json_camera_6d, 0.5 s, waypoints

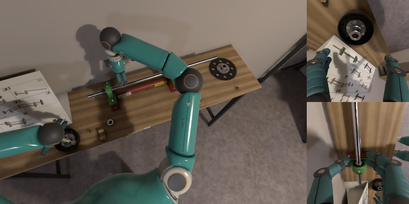R -151 -114 776, -3 42 91, 34 86 -39, 39, tips 0 -29 145, 12 28 146, -12 28 146. L -429 149 725, -48 21 85, -33 86 -40, 126, tips 0 75 146, 12 -74 147, -12 -74 147. Base. Camera 841, 1 -42 -91
{"right": {"position": [-0.151, -0.114, 0.776], "rotation": [0.939, -0.298, 0.173, 0.343, 0.855, -0.388], "gripper": 0.039, "thumb": [0.000, -0.029, 0.145], "index": [0.012, 0.028, 0.146], "middle": [-0.012, 0.028, 0.146]}, "left": {"position": [-0.429, 0.149, 0.725], "rotation": [0.814, 0.472, 0.338, -0.330, 0.855, -0.399], "gripper": 0.126, "thumb": [0.000, 0.075, 0.146], "index": [0.012, -0.074, 0.147], "middle": [-0.012, -0.074, 0.147]}, "base": [0.000, 0.000, 0.000]}

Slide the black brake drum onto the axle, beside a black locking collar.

{"right": {"position": [-0.151, -0.114, 0.776], "rotation": [0.939, -0.298, 0.173, 0.343, 0.855, -0.388], "gripper": 0.039, "thumb": [0.000, -0.029, 0.145], "index": [0.012, 0.028, 0.146], "middle": [-0.012, 0.028, 0.146]}, "left": {"position": [-0.429, 0.146, 0.720], "rotation": [0.847, 0.363, 0.388, -0.193, 0.891, -0.412], "gripper": 0.126, "thumb": [0.000, 0.075, 0.146], "index": [0.012, -0.074, 0.147], "middle": [-0.012, -0.074, 0.147]}, "base": [0.000, 0.000, 0.000]}
